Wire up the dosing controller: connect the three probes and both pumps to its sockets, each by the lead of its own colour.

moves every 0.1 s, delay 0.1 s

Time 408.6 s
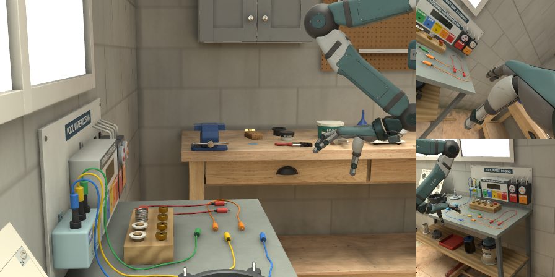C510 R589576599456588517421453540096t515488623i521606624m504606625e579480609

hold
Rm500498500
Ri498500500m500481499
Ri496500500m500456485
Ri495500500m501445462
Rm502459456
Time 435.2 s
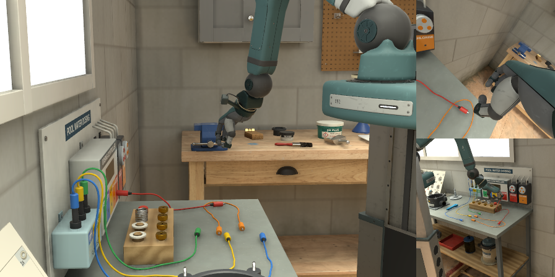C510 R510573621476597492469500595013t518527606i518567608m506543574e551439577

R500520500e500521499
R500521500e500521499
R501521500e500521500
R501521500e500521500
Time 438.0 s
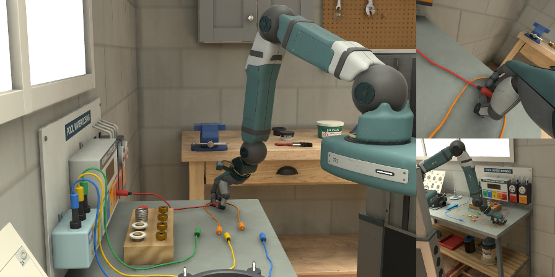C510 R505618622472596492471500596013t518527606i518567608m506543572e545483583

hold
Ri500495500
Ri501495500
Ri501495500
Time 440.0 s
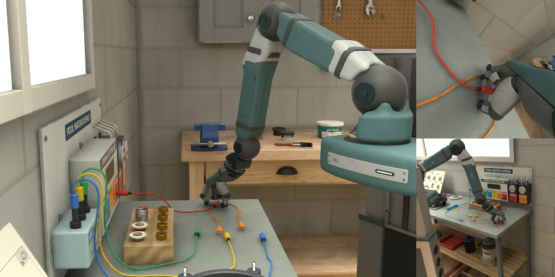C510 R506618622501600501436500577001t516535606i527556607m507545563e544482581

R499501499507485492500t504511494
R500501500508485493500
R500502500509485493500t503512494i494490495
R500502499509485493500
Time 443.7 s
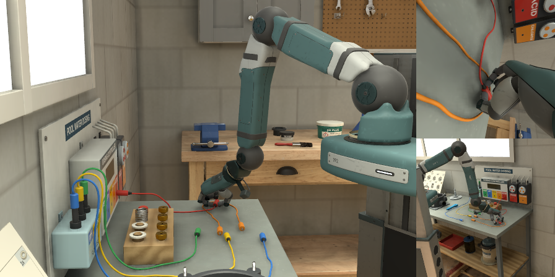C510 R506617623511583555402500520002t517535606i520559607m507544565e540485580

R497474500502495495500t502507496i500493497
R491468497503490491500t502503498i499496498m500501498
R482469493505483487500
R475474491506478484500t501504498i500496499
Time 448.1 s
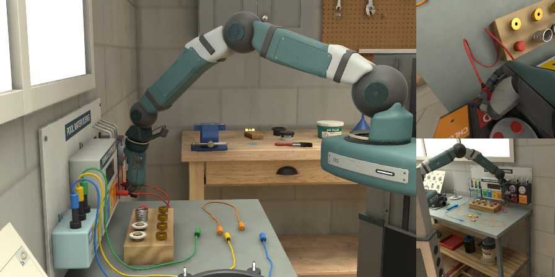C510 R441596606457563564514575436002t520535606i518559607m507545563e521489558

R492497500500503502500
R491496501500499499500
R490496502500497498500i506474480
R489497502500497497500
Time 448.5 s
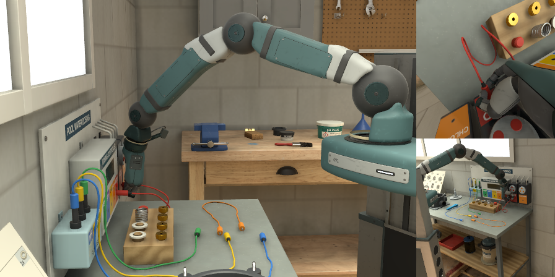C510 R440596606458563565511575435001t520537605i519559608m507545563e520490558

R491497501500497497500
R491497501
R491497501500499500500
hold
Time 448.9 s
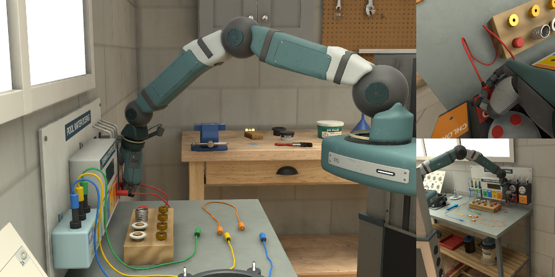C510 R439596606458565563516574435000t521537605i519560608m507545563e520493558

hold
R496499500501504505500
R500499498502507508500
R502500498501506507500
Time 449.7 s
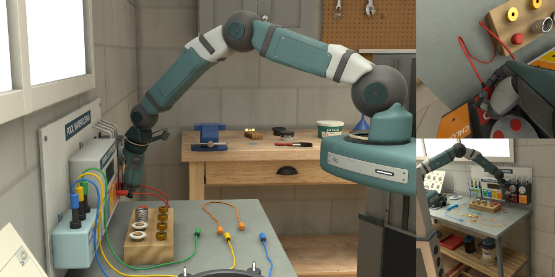C510 R440596606458560568504576435000t519537605i518559608m507545563e521489557

Rt501514491i503485491
R501499498t501500500i500499500
R504495495t500498500i500502500
R507491491t500496500i499504500
R512484489499502500500t499492500i499507499m500499503
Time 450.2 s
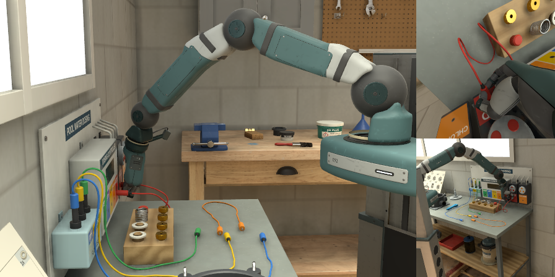C510 R441595605458560568504576435004t519535606i518561609m507545563e521488557

R516478491497507499500m500499506
R516476495493515498500t499495501i500503500m500498507
R515478498491523498500m500499507
R515482497490527498500t499499500
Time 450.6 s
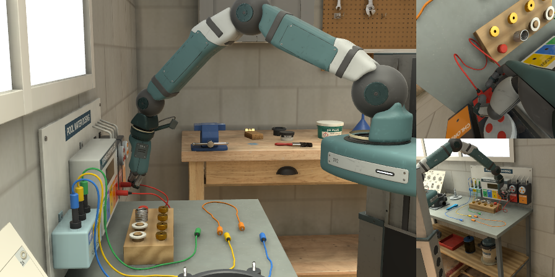C510 R447587602469565569495572430013t518527606i517567608m507543570e525479555

R516486494490528497500t499500500m499500503
R516490491490529496500t499500500
R514493490491529496500
R513497490492528496500
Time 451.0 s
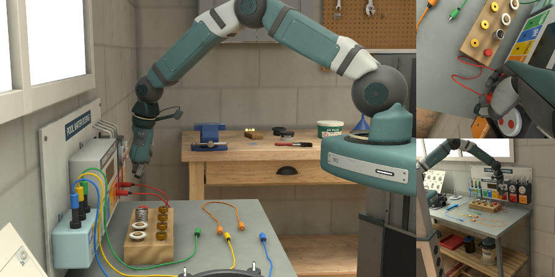C510 R455582599500576566468562428013t517527606i518567608m506543573e528475554

R513498489492528495500m500501501
R513499489493529495500
R512500489494529495500
R511501490495529495500
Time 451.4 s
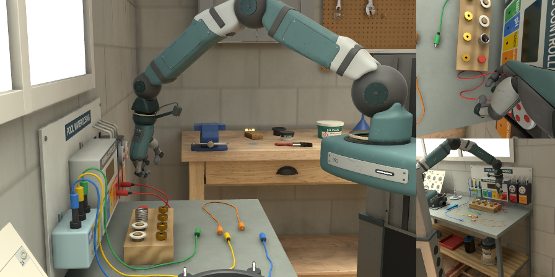C510 R462581594530581551445558440014t517527606i518567608m506544574e527475554

R511501491495529494500
R511502491496529494500
R511502491497529494500
R511502491497529494500
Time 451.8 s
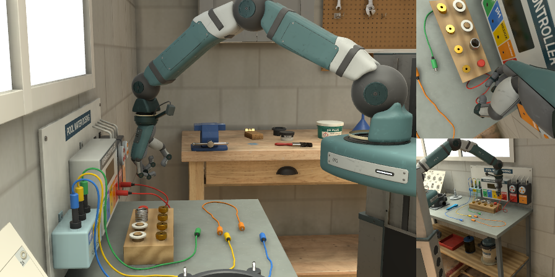C510 R467581590551580531430559460014t517527606i518567608m506544574e527477555

R511503491498529493500
R511503491498529493500
R511503492499529493500
R511502492500529492500
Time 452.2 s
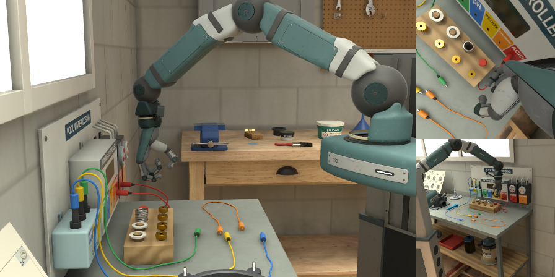C510 R472583584567575500426566493014t517527606i518567608m506544574e526478556

R511503492500529492500
R511503492501529492500
R512503491501529491500
R512503491502528491500
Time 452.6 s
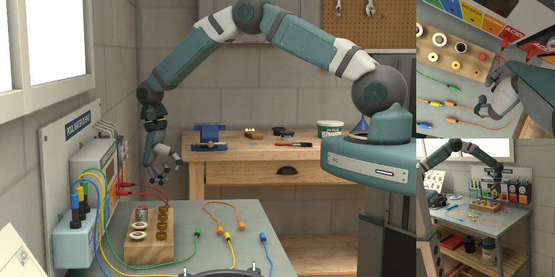C510 R477583580569567472437574523014t517527606i518567608m506544574e527478557

R512503491503528491500
R513503491503528490500
R513503491504528490500
R514504491505528490500
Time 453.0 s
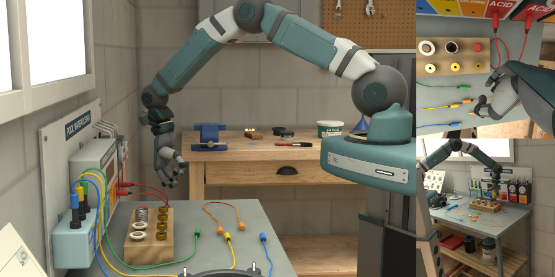C510 R482585575561559447463580547014t517527606i518567608m506544574e527478558

R513503491505527489500
R513503490505527489500
R514504489506527488500
R514504488507526488500
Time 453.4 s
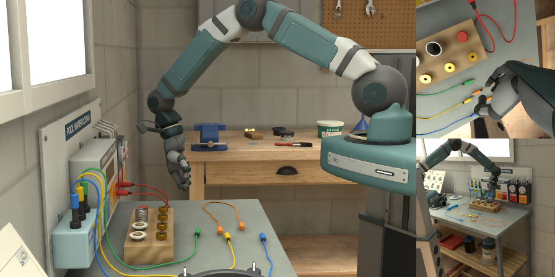C510 R487586571547556432492579560014t517527606i518567608m506544574e528477558

R514504488508526488500
R514503487508525487500
R515504487509525487500
R515505486510524486500
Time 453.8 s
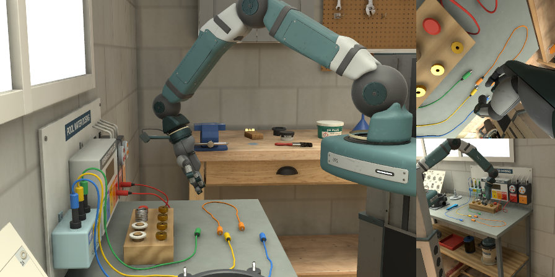C510 R492587566529557424530570564014t517527606i518567608m506544574e529475557

R515505486511524486500
R515505485512523485500
R515505484512522485500
R516506483513522485500
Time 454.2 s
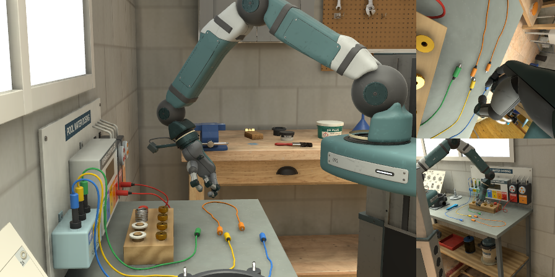C510 R499590560514566426568548556014t517527606i518567608m506544574e529474555

R517507482515521485500
R517509481516520484500
R516509482515518485500
R511506488510511490500
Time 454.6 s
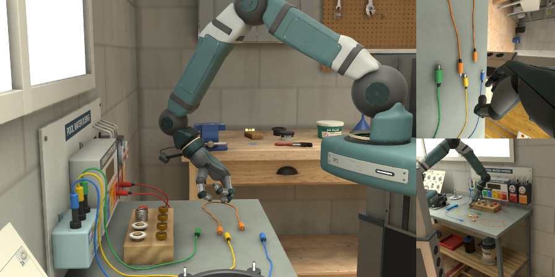C510 R506594553509579439590520539014t517527606i518567608m506544574e527474551

hold
hold
hold
R506505493505505496500
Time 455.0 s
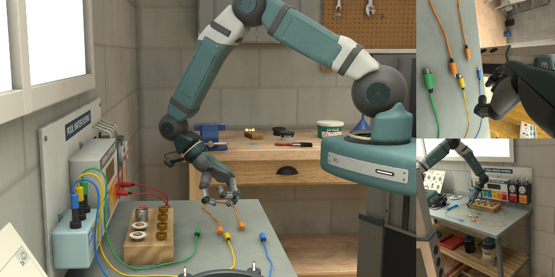C510 R508595551510582443593513534014t517527606i518567608m506544574e526474549

R512509487510509492500
R514510485509507493500
R511509488505503496500
R507505493
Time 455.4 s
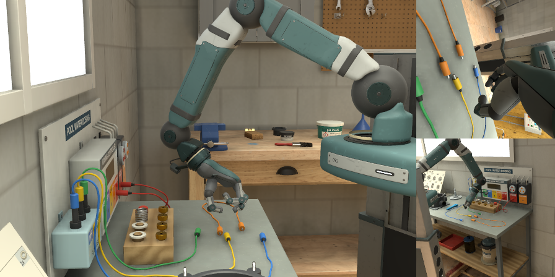C510 R512599546512586451596501527014t517527606i518567608m506544574e524475546

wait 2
R500500500
B500500499
B503500490
B509500474
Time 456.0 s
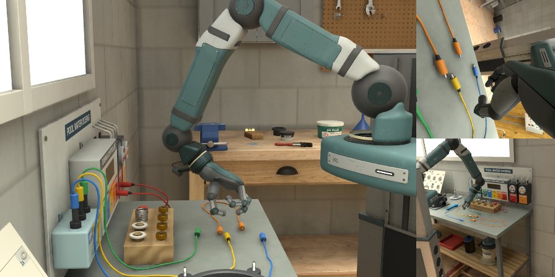C510 R514599545513587452596500527014t517527606i518567608m506544574e523476545

B516499456
B521499442
R500500501 B524499434
R500500501 B524499434
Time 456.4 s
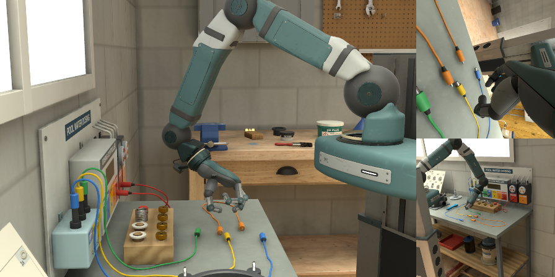C510 R511599553508587451599500516014t517527606i518567608m506544574e520476552

B522499439
B518499451
B512499467
B505500486
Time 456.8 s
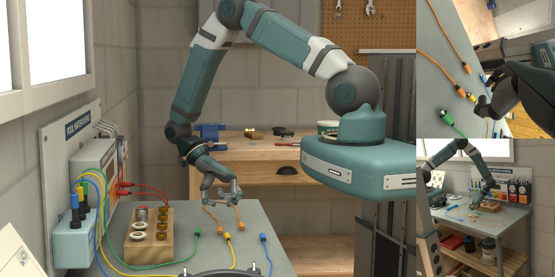C510 R508600565499587450600500498014t517527606i518567608m506544574e517476562

R501500499500500500500
hold
hold
hold
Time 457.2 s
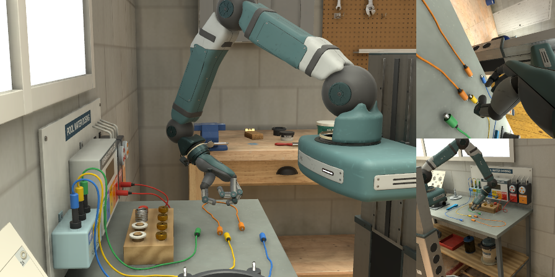C510 R508600567498587450600500496014t517527606i518567608m506544574e517476564

hold
hold
R499510499499499500500
R499520498
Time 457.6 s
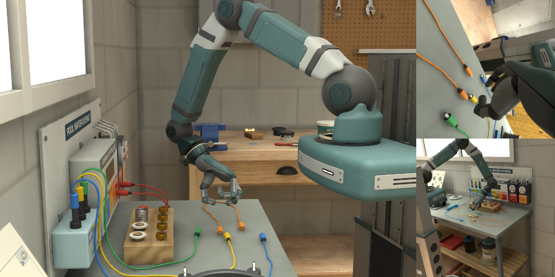C510 R508600566498587450600500496014t517527606i518567608m506544574e517476564

R498530496499498500500
R498534495499497500500
R499530494499497500500
R500521495
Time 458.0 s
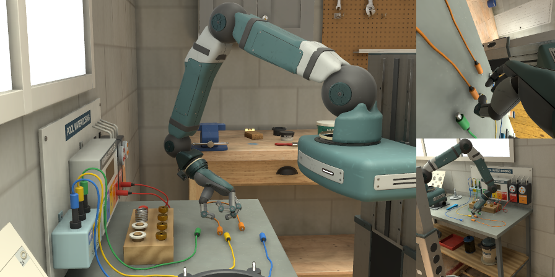C510 R507611565500586449600500499014t517527606i518567608m506544574e512485565

R500513496500499501500
R500508497
R500504499
R500502500500500500500
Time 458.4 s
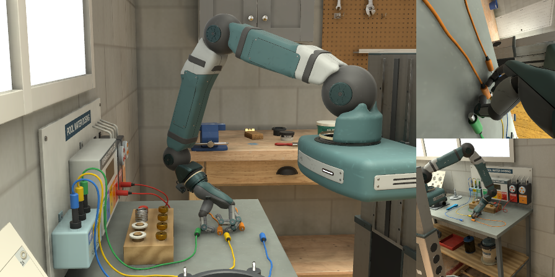C510 R507617563501585448600500501014t517527606i518567608m506544574e509490566

Rt500505500i500495500
hold
hold
Ri501496501
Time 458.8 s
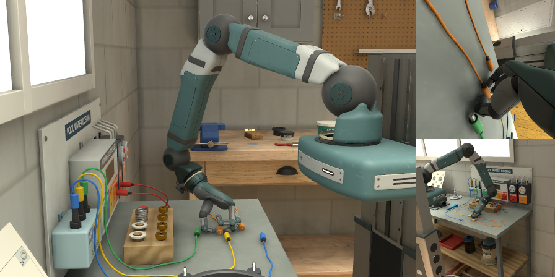C510 R507617563501585448600500501009t517530606i518564607m506544574e509490565

Ri501496501
Rt501501500i501496501
Rt500503500i500496501
Rt500502500i499500500
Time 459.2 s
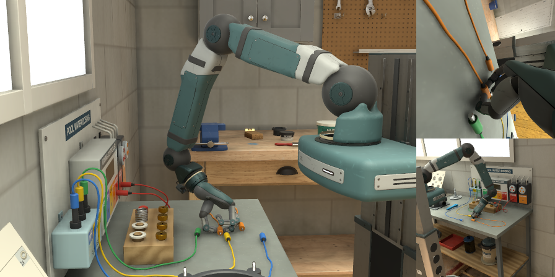C510 R507617563501585448600500501005t517532606i519561607m506544574e509490565

Rt501503498i500497498m500500499
Rt501507496i501492496m500500497
Rt502511494i502488494
Ri502489495m500500497
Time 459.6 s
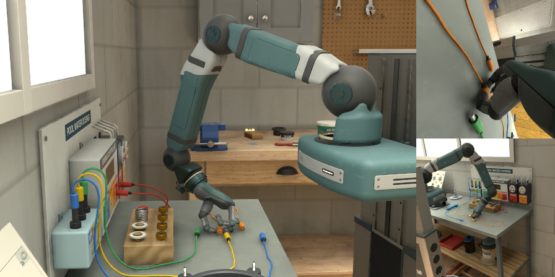C510 R507617563501586448600500501003t517534605i518560607m506544573e509490565

Rt501511495i502488495m500500497
Rm500500497
Rm500500497
R500501500m500500497
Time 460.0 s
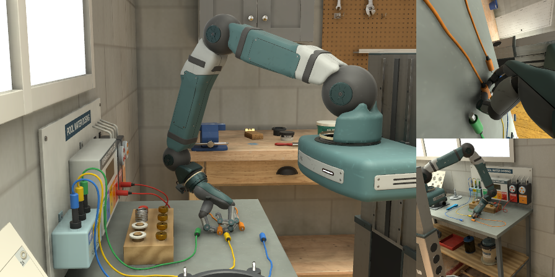C510 R507617563501585448600500501003t518534606i518559607m506544569e509490565

R500496500
R500489500m500500497
R500481501498498503500t501510495i502490494m500500497
R501476501496495506500t500506497i501494496
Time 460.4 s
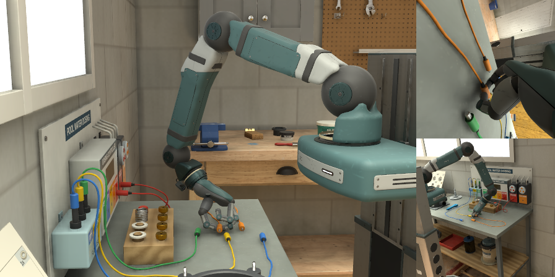C510 R507614563501585448600500502003t518534606i518559608m506544565e510488565

R500474501492489511500t500505498i501494497m500501498
R499476501489484516500t501506497i502493496
R498478502488480518500t501508496i502492495
R498480503488479518500t501509496i502491495
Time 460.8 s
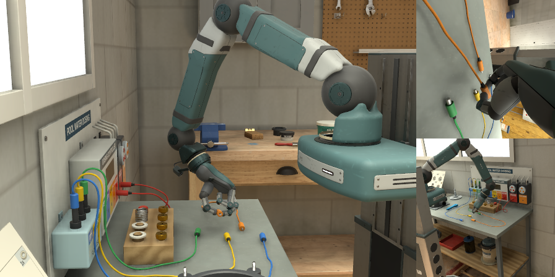C510 R507605563496580440598516515003t517534606i518559608m506545563e515478563

R496482503489479517500t501510495i501490494
R494484502490478516500t501511494i501488493
R492485502491477516500
R492486502491476516500t501507496i502492495
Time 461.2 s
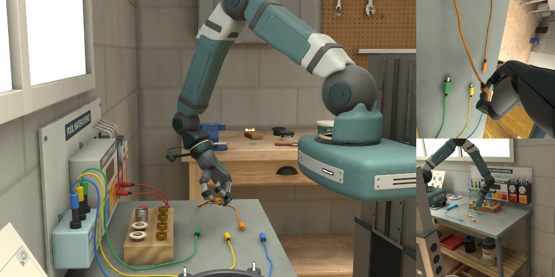C510 R505596564500567425579546541003t518534606i518559607m506545563e521470562

R491488502492476515500t500504498i501495497
R490489503492476515500
R488489503493475514500
R488490502494475514500
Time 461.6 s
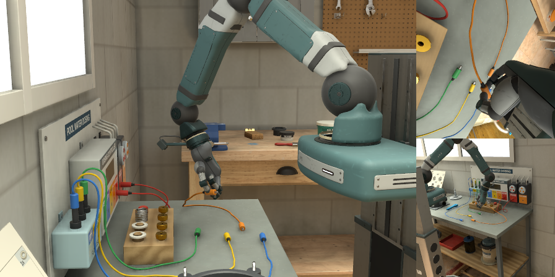C510 R501591564514559420548566557003t518534606i518559607m506545563e523466560

R487492502494474513500
R487493502494474513500
R487494502495474512500
R486495502495473512500
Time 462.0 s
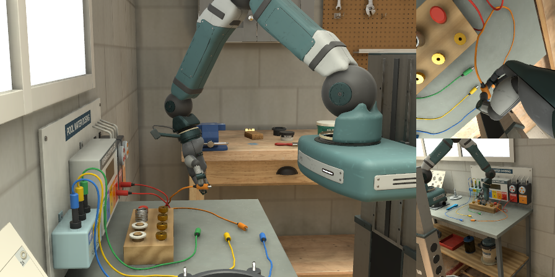C510 R496587565533556424512577563003t518534606i518559607m506545563e524464557

R486496501496473511500
R486496501496473510500
R486497502497473510500
R487497501497472510500
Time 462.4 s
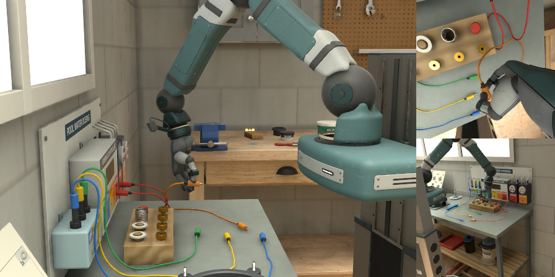C510 R491586566552559438476580555003t518534606i518559607m506545563e523463555

R488497501497472510500
R487497500498472509500
R487498500498472509500
R488498500499472509500
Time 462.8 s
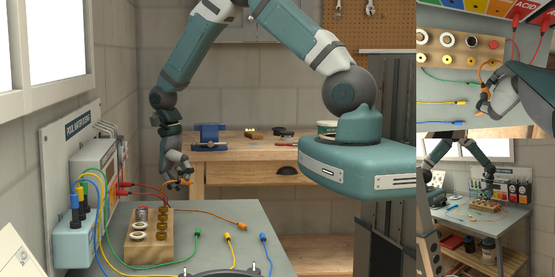C510 R486585567564565460446576536003t518534606i518559607m506545563e522463552

R488498500499472508500
R488498499500472508500
R488498499500472508500
R489498499500471507500
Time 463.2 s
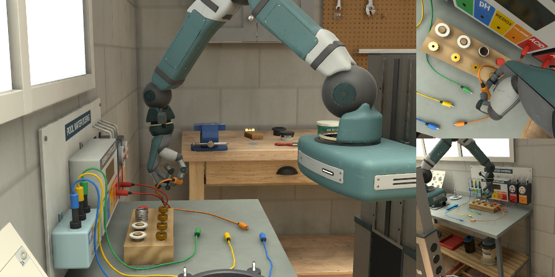C510 R480584567567573487428569509003t518534606i518559607m506545563e521462549

R489499500501471507500
R488499500501471507500
R489499499502471506500
R489500499502472506500
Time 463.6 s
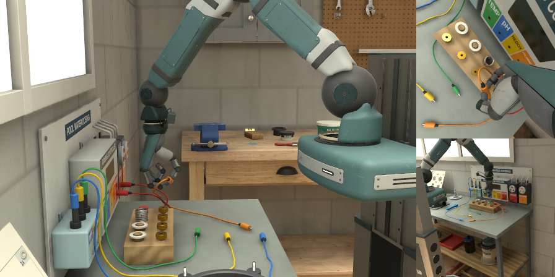C510 R475584568560579515424562478003t518534606i518559607m506545563e521461546

R489501499503472506500
R489501499504471506500
R489501499504471506500
R489501499505471506500
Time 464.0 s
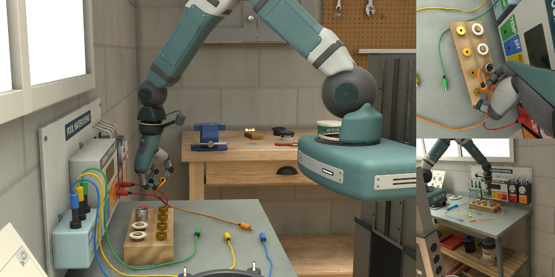C510 R470584569541582540434557451003t518534606i518559607m506545563e521460543

R488502500505472506500
R488503500506472505500
R488504500507471505500
R487504500507471505500
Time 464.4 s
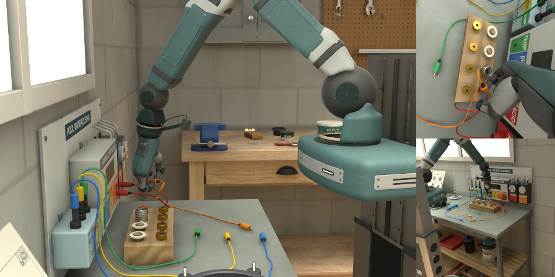C510 R464585570514580558454558432003t518534606i518559607m506545563e521459541

R487505500508472505500
R486506501509472505500
R485508502509472505500t499503499i501494497
R485508501509475504500
